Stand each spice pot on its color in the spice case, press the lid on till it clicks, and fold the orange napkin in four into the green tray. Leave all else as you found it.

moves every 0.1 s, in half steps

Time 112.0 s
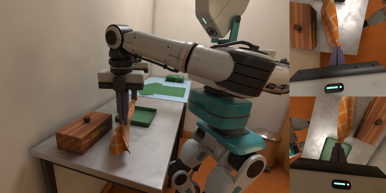C518 R495560428502599489400503508002e501502510 L490560366503600509600497491002e551507325

R593544471499516492500 L557544475499518492500
R589546472499516492500 L555546475499516492500
R581550473497514492500 L553552477499514492500
R575556476497512492500 L549556480499512492500
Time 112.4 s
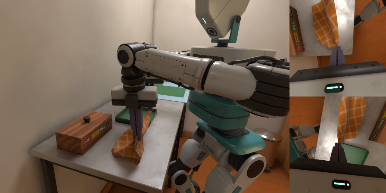C518 R514571421506599487402508519002e500505505 L502571360509599507598492480002e558513316

R567560477498510490500 L544558483498512490500
R563562478498510490500 L542562483498510490500
R559562478499510492500 L542564483501510492500
R558560481499508492500e495530466 L538560484501510494500
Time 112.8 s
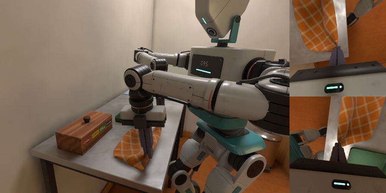C518 R528585417511598486405514527002e498512498 L511585357516598506595486472002e563519312

R548550484499506494500e496526472 L532550487499508494500
R535536488497504496524e497522482 L523536492499504494500
R517518493e499510492 L514518496
L504504497
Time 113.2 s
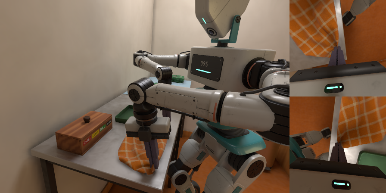C518 R535591414513598485406517529002e497516494 L515591355520598505594483469002e565523311

R500500500 L500500500498502500500
hold
L500500500500500500500
R500496500
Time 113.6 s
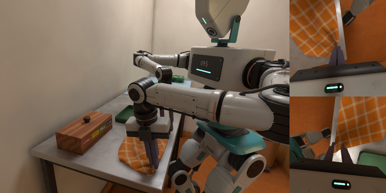C518 R535591415513598485406517529026e497516494 L515592355520598504593483469002e565522311

R500482500
R496464499
R483450497498494502500
R468448493497484507503
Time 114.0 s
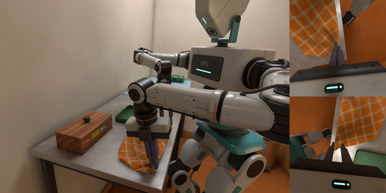C518 R532583414512598484405516525026e497513495 L515592355520598505593483469002e565522311

R454466491495478509500
R444490491494474511504
R439498487494472511500
R441500487494472511500
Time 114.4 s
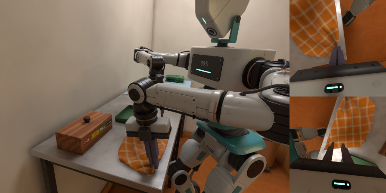C518 R520580411508598482401509505030e498511497 L515592355520598505593483469002e565522311

R444500489494472513500
R448500490496474513500
R460500492497482509500
R473500494497488507503
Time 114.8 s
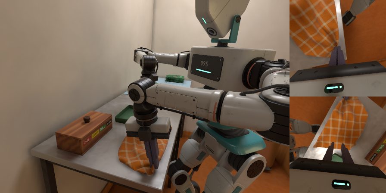C518 R510580409504598480401501488030e498512497 L515592355520598505593483469002e565522311

R486500498499494504500
R496500499
hold
hold
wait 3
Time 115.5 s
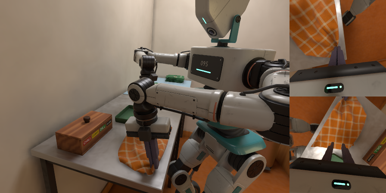C518 R509580409503598480401500486033e498512498 L515592355520598505593483469002e565522311

R504516501
R507534503500498500500
R507550503
R504558501e498520500
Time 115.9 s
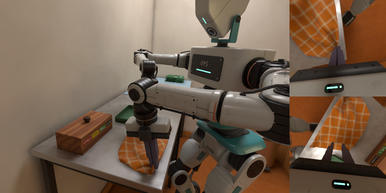C518 R510587410503598480401500485033e498515498 L515592355520598505593483469002e565522311

R504550499e500516498
R502534500e500518500
R500516500
R500504500
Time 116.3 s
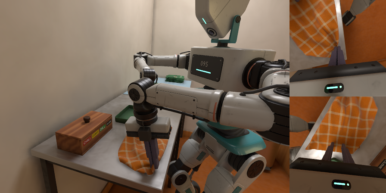C518 R510594410503598480401500485033e497518497 L515591355520598505593483469002e565522311

R500504500500500500497
hold
hold
hold
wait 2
